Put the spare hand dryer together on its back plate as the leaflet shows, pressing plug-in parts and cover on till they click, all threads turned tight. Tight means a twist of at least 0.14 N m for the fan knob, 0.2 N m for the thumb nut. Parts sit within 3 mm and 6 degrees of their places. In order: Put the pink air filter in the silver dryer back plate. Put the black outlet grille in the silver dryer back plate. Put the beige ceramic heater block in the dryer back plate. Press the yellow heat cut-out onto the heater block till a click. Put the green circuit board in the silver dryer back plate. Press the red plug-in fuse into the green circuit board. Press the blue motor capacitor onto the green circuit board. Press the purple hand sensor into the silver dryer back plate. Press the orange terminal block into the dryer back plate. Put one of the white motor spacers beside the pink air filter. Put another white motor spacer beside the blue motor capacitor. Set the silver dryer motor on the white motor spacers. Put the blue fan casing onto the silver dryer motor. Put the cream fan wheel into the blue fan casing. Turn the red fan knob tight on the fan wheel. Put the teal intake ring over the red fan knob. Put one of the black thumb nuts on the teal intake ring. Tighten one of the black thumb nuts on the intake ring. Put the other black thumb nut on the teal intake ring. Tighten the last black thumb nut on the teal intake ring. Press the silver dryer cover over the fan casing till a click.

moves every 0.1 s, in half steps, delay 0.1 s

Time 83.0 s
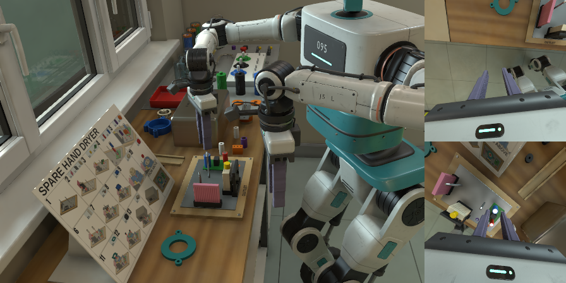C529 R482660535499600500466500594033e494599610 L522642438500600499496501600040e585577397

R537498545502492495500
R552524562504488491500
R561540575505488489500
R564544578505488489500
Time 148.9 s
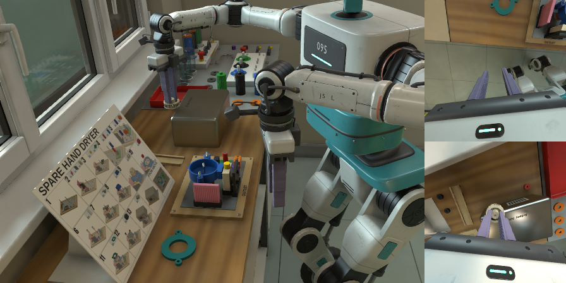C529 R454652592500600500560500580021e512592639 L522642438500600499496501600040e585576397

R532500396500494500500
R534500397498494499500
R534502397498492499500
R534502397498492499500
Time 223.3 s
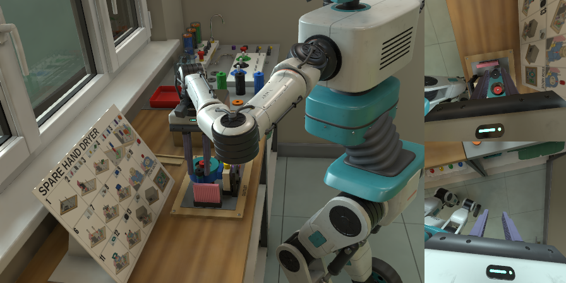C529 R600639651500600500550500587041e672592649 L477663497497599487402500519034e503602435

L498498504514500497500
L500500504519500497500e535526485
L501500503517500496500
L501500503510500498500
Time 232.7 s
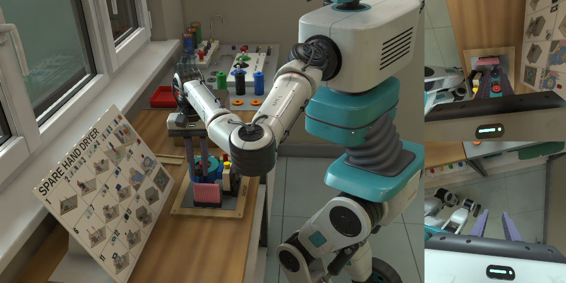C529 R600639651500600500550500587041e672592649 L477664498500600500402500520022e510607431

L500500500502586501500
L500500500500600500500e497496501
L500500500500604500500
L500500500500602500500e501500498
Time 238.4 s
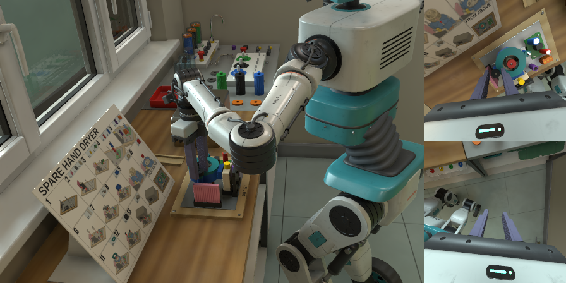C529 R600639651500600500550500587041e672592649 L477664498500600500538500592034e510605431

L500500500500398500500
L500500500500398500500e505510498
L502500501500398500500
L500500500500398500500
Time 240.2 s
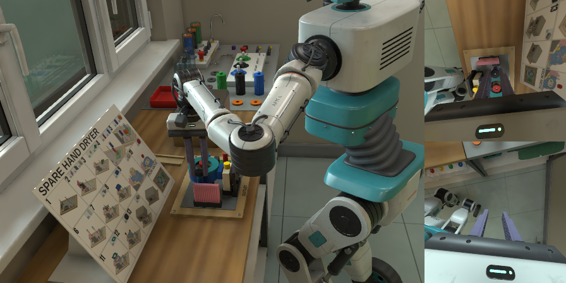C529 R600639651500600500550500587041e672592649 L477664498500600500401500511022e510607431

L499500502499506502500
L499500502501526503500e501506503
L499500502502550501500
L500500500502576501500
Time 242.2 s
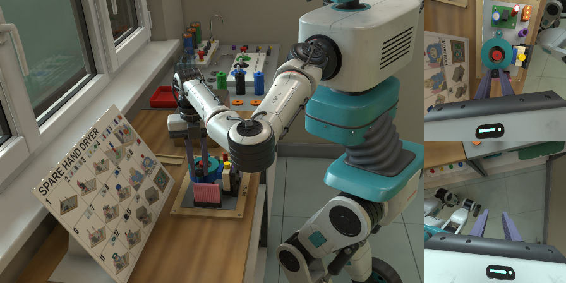C529 R600639651500600500550500587041e672592649 L477664499500600500599500486022e509604431

L499502497500602500500
L499502497500602500500e503502497
L497502497501602498500
L497502497501602498500e499500502
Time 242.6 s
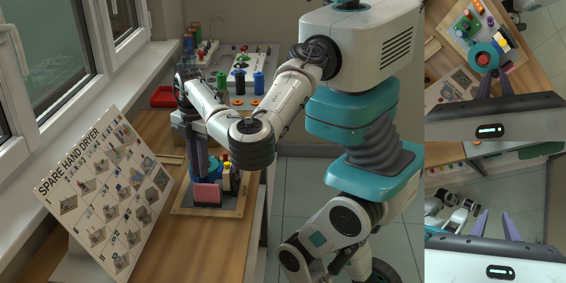C529 R600639651500600500550500587041e672592649 L478664498500600500568500427022e509604431

L496502498500602500500
L496502498500602500500
L496502498500602500500e501498498
L496502498502602501500
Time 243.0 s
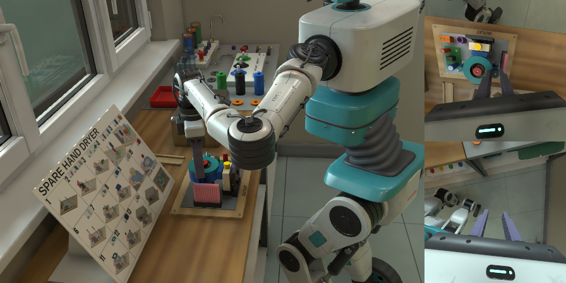C529 R600639651500600500550500587041e672592649 L478664498500600500488500401022e509603431

L496502498502600501500e505502498
L498502499500584500500
L498502499500564500500
L497502501500536500500
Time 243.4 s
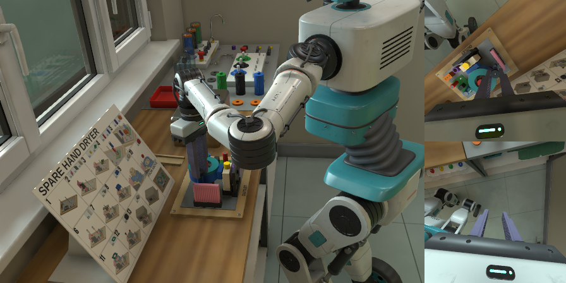C529 R600639651500600500550500587041e672592649 L478664498500600500428499430022e510602431

hold
hold
L498502499500500500512
hold
hold
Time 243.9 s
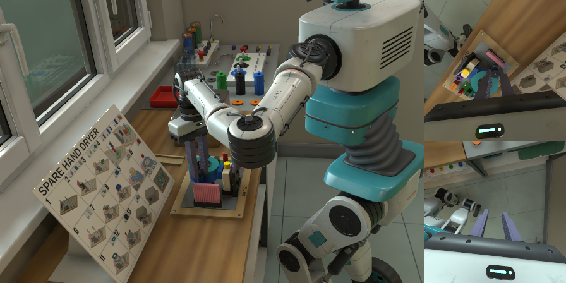C529 R600639651500600500550500587041e672592649 L478664498500600500421499438022e510602431

hold
hold
hold
L500498500500494500500
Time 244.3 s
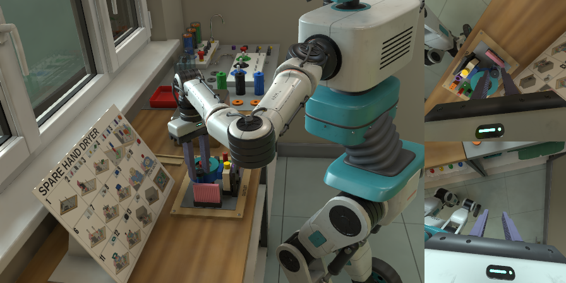C529 R600639651500600500550500587041e672592649 L477664498500600500421499438034e510602431

L500498500500474500500e499508502
L500498500500450500500
L500500500500426500500
L500500500500406500500e499500502
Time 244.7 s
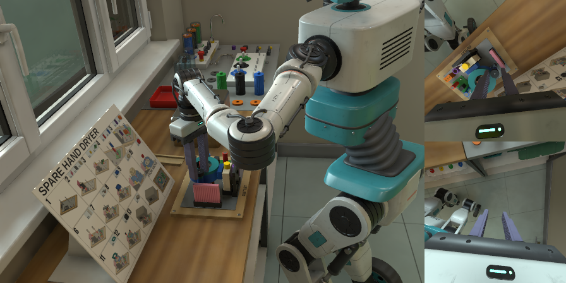C529 R600639651500600500550500587041e672592649 L477664498500600500448500415034e510602431

L499500502500400500500
L500500500500398500500e503506499
L500500500500398500500
L500500500499398502500e498506504
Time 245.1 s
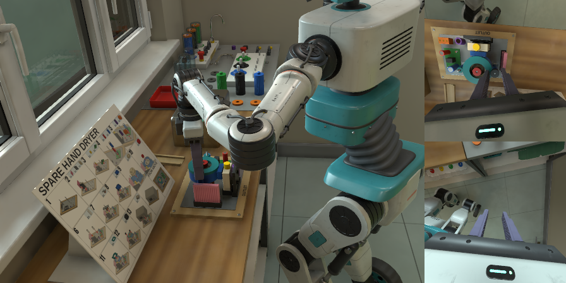C529 R600639651500600500550500587041e672592649 L477664498500600500522500403034e510603431

L500500500497398501500
L500500500498398499500
L500500500500398500500e499502502
L500500500500398500500
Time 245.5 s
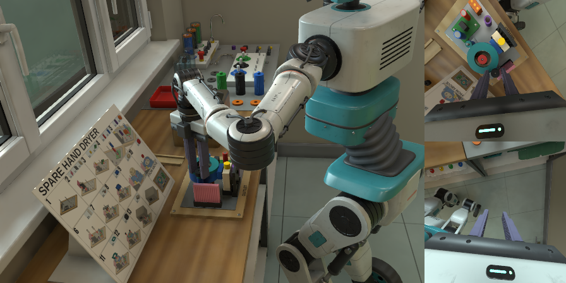C529 R600639651500600500550500587041e672592649 L477664498500600499579499438034e509603431

L500500500500398500500e502508501
L500500500500398500500
L500500500500398500500e503504499
L500500500498398499500
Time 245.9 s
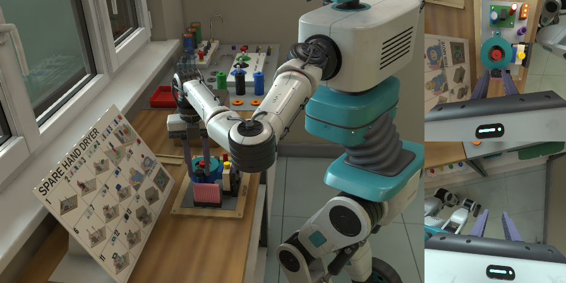C529 R600639651500600500550500587041e672592649 L477664498500600500598500521034e510605431

L500500500498398499500e497504503
L500500500500398500500
L500500500500398500500e503506499
L502500501500398500500
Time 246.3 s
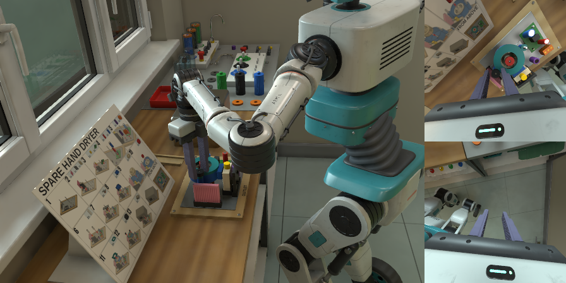C529 R600639651500600500550500587041e672592649 L477664498500600500555500583034e510605431

L500500500500398500500e501506503
L500500500498398499500
L500500500500398500500e502504501
L500500500500398500500
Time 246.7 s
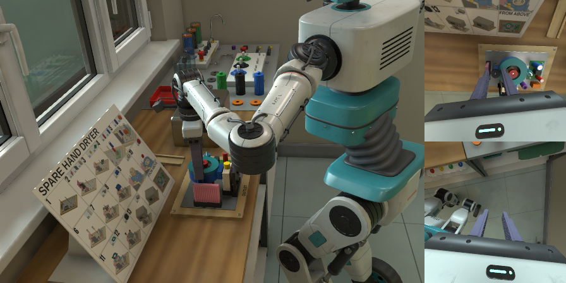C529 R600639651500600500550500587041e672592649 L477664498500600500491500600034e510606431

L500500500500398500500e503506499
L500500500498398499500
L500500500500398500500e502506501
L500500500500400500500
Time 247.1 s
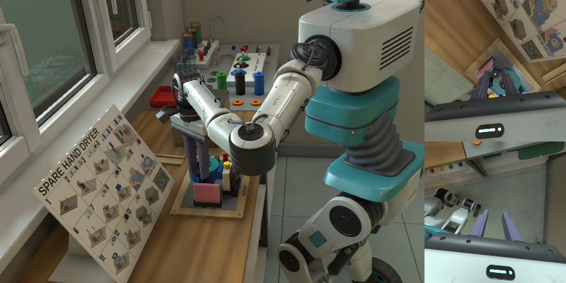C529 R600639651500600500550500587041e672592649 L477664498500600500418500557034e510607431

L500500500500416500500e498504504
L500500500500438500500
L500500500500464500500
hold
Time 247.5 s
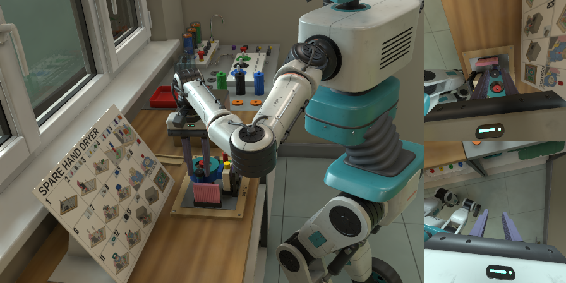C529 R600639651500600500550500587041e672592649 L477664498500600500401500512034e510607431

hold
L500500500500502500480
hold
hold
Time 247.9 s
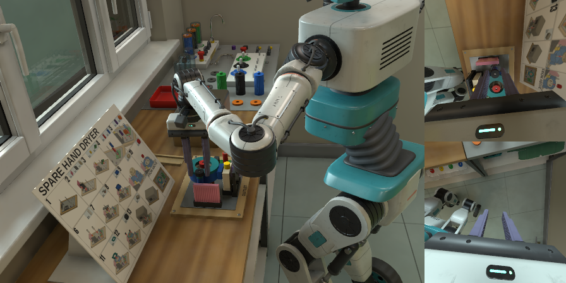C529 R600639651500600500550500587041e672592649 L477664498500600500401500512034e510607431

hold
hold
hold
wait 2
L499500502500504500500
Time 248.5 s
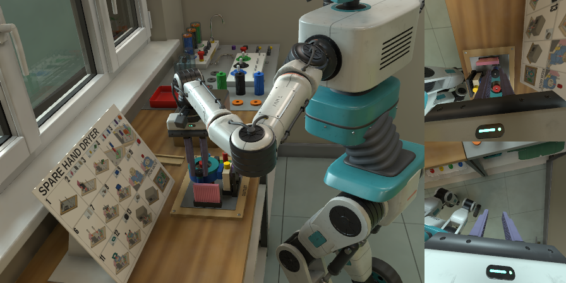C529 R600639651500600500550500587041e672592649 L477664498500600500401500512022e510607431

L499500502500524500500
L499500502500550500500e501504498
L499500502500576500500
L500500500502594501500
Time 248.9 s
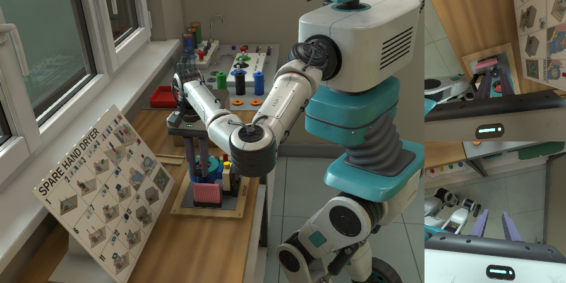C529 R600639651500600500550500587041e672592649 L477664498500600500411500545022e510607431

L500500500502600501500e503500499
L500500500500602500500
L500500500500602500500e501502498
L500500500502602501500
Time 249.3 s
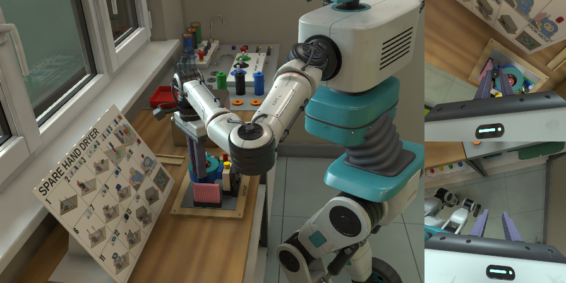C529 R600639651500600500550500587041e672592649 L477664498500600500468500595022e510606431

L500500500502602501500
L500500500500602500500e497498501
L500500500501602498500
L501500498501602498500
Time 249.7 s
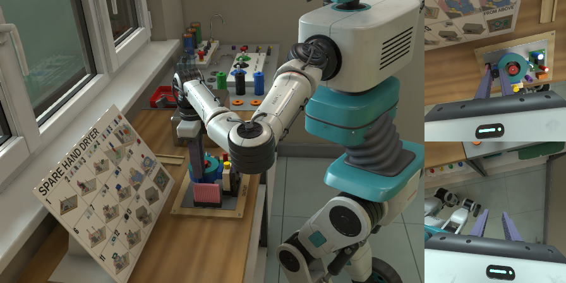C529 R600639651500600500550500587041e672592649 L477664498500600500543500590022e509605431

L501500498501602498500e501496498
L501500498503602499500
L501500498503602499500e502500501
L499500497500602500500
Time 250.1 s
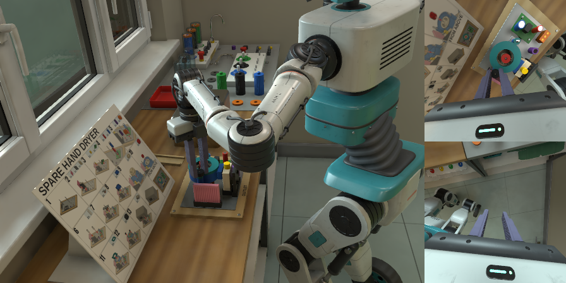C529 R600639651500600500550500587041e672592649 L477664499500600500594500534022e510604431

L499500497500602500500e500500500
L499500497500602500500
L499500497500602500500e499500502
L499500497500602500500
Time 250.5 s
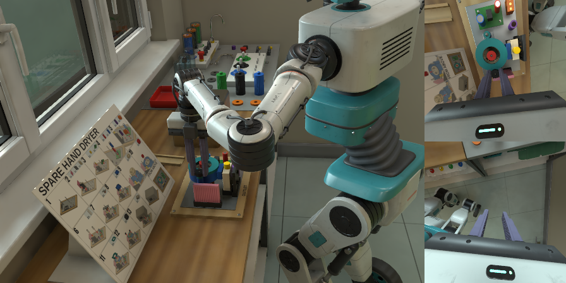C529 R600639651500600500550500587041e672592649 L478664499500600500595500467022e509604431

L497502497500602500500e503500497
L497502497501602498500
L497502497501602498500e500498500
L496502498500602500500
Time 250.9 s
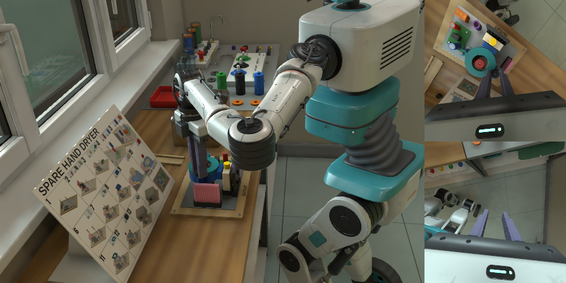C529 R600639651500600500550500587041e672592649 L478664498500600500536500407022e510603431

L496502498500602500500e501502498
L496502498500602500500
L496502498502602501500
L496502498502598501500e502496501
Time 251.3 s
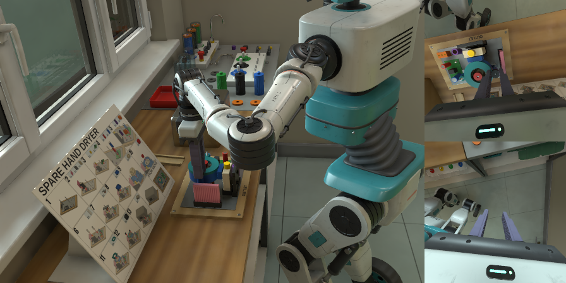C529 R600639651500600500550500587041e672592649 L478664498500600500460500408022e510602431

L496502498500584500500
L497502501500564500500
L497502501500536500500e501504498
hold
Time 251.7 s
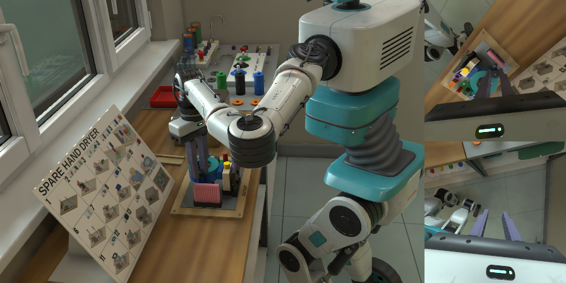C529 R600639651500600500550500587041e672592649 L478664498500600500422499438022e510602431

hold
L497500501500500500512
hold
hold
hold
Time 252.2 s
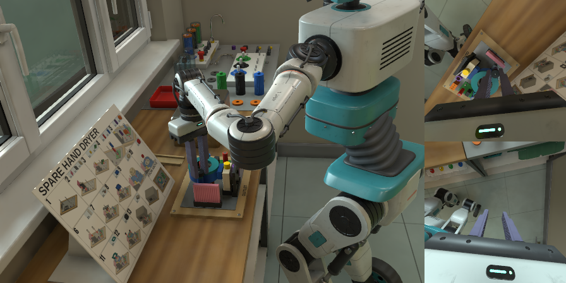C529 R600639651500600500550500587041e672592649 L477664498500600500421499439032e510603431

L500500500500494500500
L500500500500474500500
L500500500500450500500
L500500500500424500500e503506497
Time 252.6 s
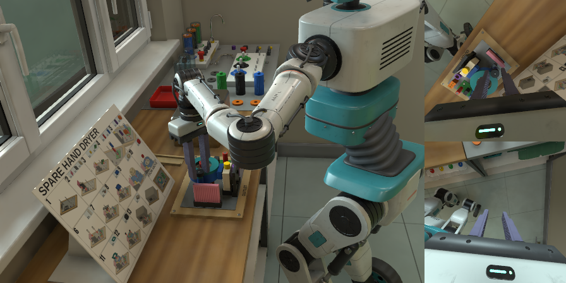C529 R600639651500600500550500587041e672592649 L477664498500600500427499432034e509602431

L500500500500406500500
L500500500500400500500
L500500500500398500500e499502502
L500500500500398500500
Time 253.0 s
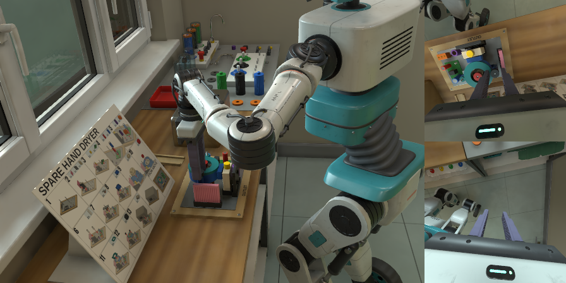C529 R600639651500600500550500587041e672592649 L477664498500600500484500401034e510602431

L500500500500398500500e498504504
L500500500498398499500
L500500500498398499500e497506503
L500500500499400502500
